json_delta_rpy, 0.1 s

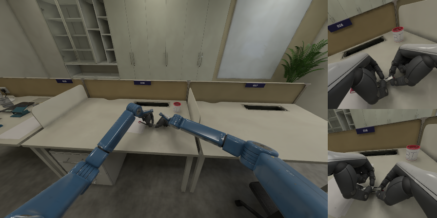R 879 114 20, 10 65 -75, 99 -15 0, 0, tips 23 52 176, 23 76 178, 9 63 92, -15 60 82, -31 58 74. L 881 155 26, -1 -29 -96, -100 0 1, 0, tips 25 -52 155, 27 -77 157, 9 -62 96, -14 -58 85, -30 -57 77. Camera 149 7 656, 84 5 -53, 6 -100 0

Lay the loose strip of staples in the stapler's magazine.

{"left": {"position": {"x": 1.0, "y": 0.2, "z": -2.0}}}
